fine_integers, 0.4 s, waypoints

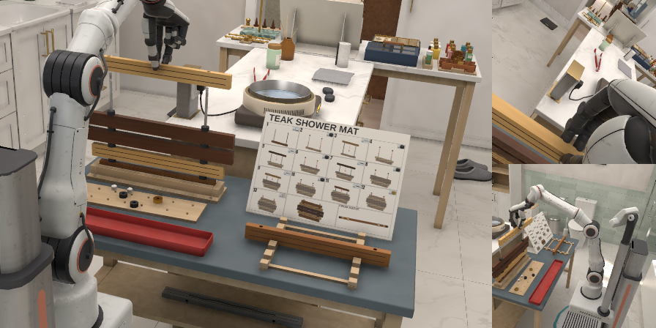R 661 48 403, -1 -1 -100, 100 1 -1, 12, tips 21 51 176, 34 84 178, 8 84 177, -14 60 80, -31 59 72. Base. Camera -880 -625 856, 88 23 -41, 28 -96 7
66098,4831,40272,-22087,-22339,138,1158,2124,5115,17626,3440,8376,17783,839,8431,17735,-1446,6006,7968,-3132,5942,7210,0,0,0

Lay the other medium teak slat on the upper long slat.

70465,6372,40296,-22043,-22311,-99,0,2531,8489,16200,3080,6686,17157,758,6834,17016,-1478,6040,7950,-3072,5939,7191,18,-2,-1
